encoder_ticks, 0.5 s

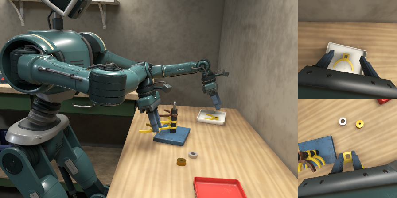R joints 87 26 -92 116 -113 91 98, 426 -55 89, 33 -5 -94, -14 -99 0, 25. L joints 63 35 -41 58 -128 78 1, 672 354 78, 42 -6 -90, -13 -99 0, 80. Torso joints 387. Base. Camera 539 -948 441, -16 95 -27, 98 17 4
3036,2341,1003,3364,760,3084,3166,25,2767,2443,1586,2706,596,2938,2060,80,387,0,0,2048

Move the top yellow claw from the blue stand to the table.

2953,2335,937,3332,650,3018,3178,0,2768,2444,1586,2706,596,2939,2061,80,387,0,0,2048
